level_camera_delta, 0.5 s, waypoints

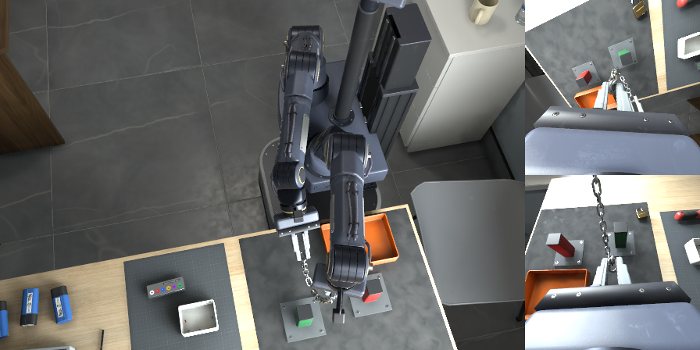R 106 1380 429, 18 67 -72, -97 0 -24, 14. L 165 1246 299, 0 100 0, -97 0 23, 14. Camera 2319, 0 90 43, 100 0 0

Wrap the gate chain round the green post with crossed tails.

R500500500500500500486 L500499500500500500486
